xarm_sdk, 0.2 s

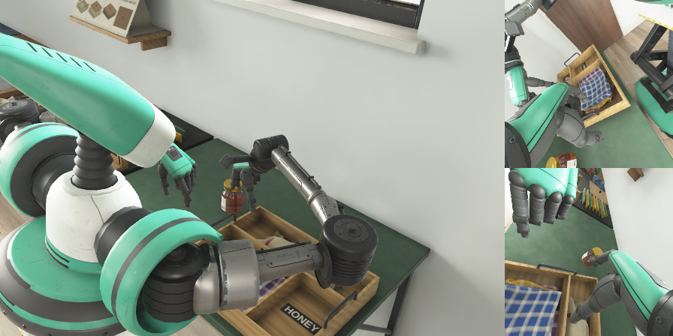R 468 50 197, 0 0 -100, 36 93 0, 96, tips 15 -12 123, 24 101 126, 6 106 125, -10 40 66, -21 39 59. L 332 160 199, 3 1 -100, -10 100 0, 42, tips 15 -8 125, 15 -86 126, 6 -44 74, -10 -40 66, -21 -39 60. Base. Camera -246 -644 888, 62 58 -52, 70 -71 5
right.set_servo_cartesian([468.2, 50.5, 196.8, -180.0, 0.1, 159.2])
right.set_gripper_position(850)
right.move_thumb(14.9, -12.5, 122.9)
right.move_index(23.6, 101.2, 125.7)
right.move_middle(5.9, 106.3, 125.1)
right.move_ring(-9.8, 39.9, 66.0)
right.move_little(-21.1, 39.1, 59.4)
left.set_servo_cartesian([331.8, 159.7, 199.1, 179.9, 1.8, -174.4])
left.set_gripper_position(370)
left.move_thumb(15.0, -8.2, 124.6)
left.move_index(15.1, -86.3, 125.6)
left.move_middle(6.3, -43.6, 74.0)
left.move_ring(-9.9, -40.1, 66.1)
left.move_little(-21.1, -39.3, 59.8)
base.move(0.0, 0.0, 0.0)

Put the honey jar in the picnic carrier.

right.set_servo_cartesian([483.0, 68.3, 199.4, -180.4, 0.0, 152.7])
right.move_thumb(14.8, -12.6, 123.5)
right.move_index(24.0, 105.4, 124.1)
right.move_middle(5.9, 106.5, 125.1)
right.move_ring(-9.9, 39.9, 65.8)
right.move_little(-20.9, 39.0, 59.4)
left.set_servo_cartesian([331.9, 195.5, 206.7, 179.7, 2.8, -171.9])
left.set_gripper_position(558)
left.move_thumb(15.0, 8.8, 124.6)
left.move_index(15.1, -100.3, 125.6)
left.move_middle(6.3, -43.5, 73.8)
left.move_little(-20.8, -39.3, 60.0)
base.move(0.0, -0.2, 0.0)
